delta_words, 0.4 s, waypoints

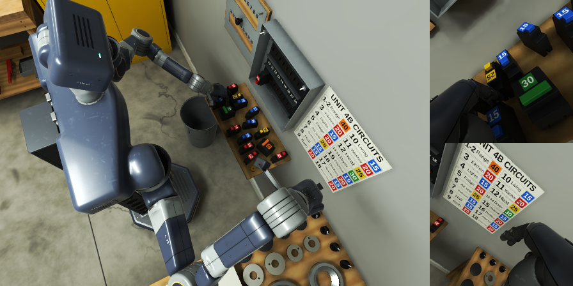R 228 651 119, 0 100 0, 90 0 45, 96, tips 15 -12 123, 24 105 124, 6 106 125, -10 40 66, -21 39 60. L 55 1088 697, 0 100 0, -90 0 -44, 84, tips 15 1 125, 24 -98 127, 6 -97 125, -10 -40 66, -21 -39 60. Base. Camera 1989, 3 92 39, 100 -3 0

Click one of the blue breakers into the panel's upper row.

R right 1 tipaway 0t500500500i499500500m500500500r500500500l500500500 L right 0 tipaway 0 close 4t500499499i500507498m500505500r500500500l500500500 B500500500
